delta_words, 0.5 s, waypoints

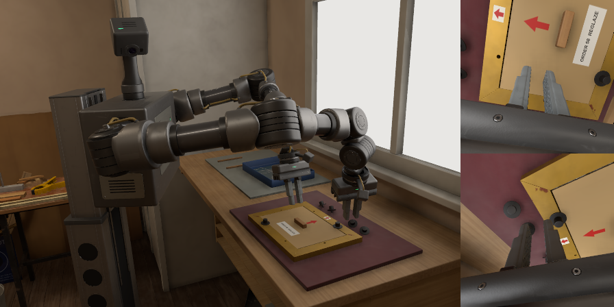R 319 479 965, 4 97 26, -99 8 -15, 18. L 181 480 1083, 10 96 -26, -93 0 -38, 18. Base. Camera 556, -2 28 96, 100 5 0

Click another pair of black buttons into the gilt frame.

R right 40 down 14 near 25 tipaway 20 cw 15 tipleft 4 L right 109 down 15 away 58 tipnear 17 tipright 7 B500500500
